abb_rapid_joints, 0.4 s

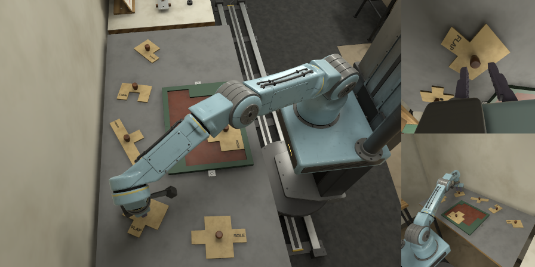R joints -22 67 15 40 -41 88 -17, 692 322 56, 0 -1 -100, 41 -91 1, 34. Torso joints 519. Base. Camera 561 608 921, -6 -52 -85, -99 12 0
MoveAbsJ [-22.5,67.3,15.3,40.1,-41.0,87.9,-16.9], vmax, fine, tool0;
g_MoveTo 33.7;
Set_torso [518.8];
Set_base [0.0,0.0,0.0];

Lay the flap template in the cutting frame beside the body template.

MoveAbsJ [-22.0,66.8,16.0,43.2,-39.9,84.3,-14.8], vmax, fine, tool0;
Set_base [0.0,0.1,0.0];
